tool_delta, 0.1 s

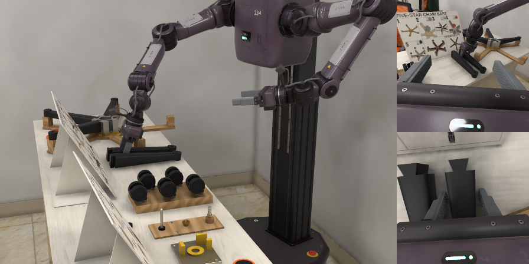R -285 714 1923, -34 93 -11, -31 0 95, 55. L 139 455 1759, -94 15 30, 31 2 95, 110. Base. Camera 735, 0 31 95, 100 0 0

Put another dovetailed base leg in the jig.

R500500500500500500474 L500500500 B500500500
